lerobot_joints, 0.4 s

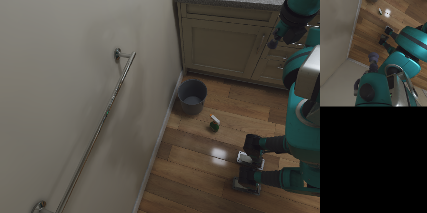R joints 19 142 60 104 -33 101 107, 235 -111 1253, 14 -2 -99, -77 -63 -10, 40. Torso joints 394. Camera 331 323 1710, 27 -36 -89, -93 -32 -16
{"j1.pos": 19.0, "j2.pos": 142.5, "j3.pos": 60.0, "j4.pos": 104.1, "j5.pos": -32.9, "j6.pos": 101.1, "j7.pos": 107.1, "grip.pos": 100, "t1.pos": 393.7}

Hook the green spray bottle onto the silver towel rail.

{"j1.pos": 27.4, "j2.pos": 143.3, "j3.pos": 55.6, "j4.pos": 105.4, "j5.pos": -30.2, "j6.pos": 99.8, "j7.pos": 104.9, "grip.pos": 100, "t1.pos": 352.8}
